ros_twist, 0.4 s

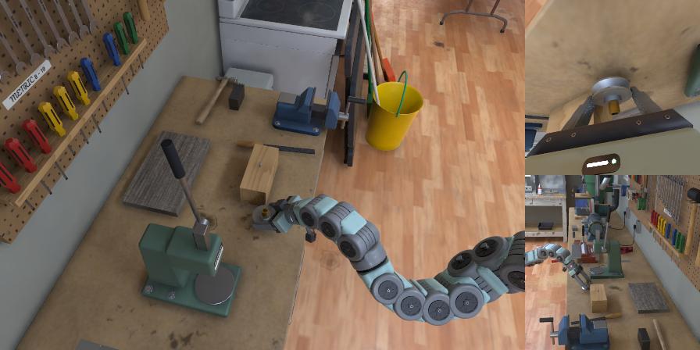R 763 -133 55, 62 -25 -74, 38 93 0, 78. Base. Camera 632 459 1057, 14 -59 -79, -97 -24 1

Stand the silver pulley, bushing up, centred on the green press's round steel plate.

twist: {linear: {x: 0.025, y: 0.207, z: 0.069}, angular: {x: 0.00, y: 0.00, z: 0.51}}
gripper: {position: 0.068}
cmd_vel: {linear: {x: 0.000, y: 0.000}, angular: {z: 0.000}}
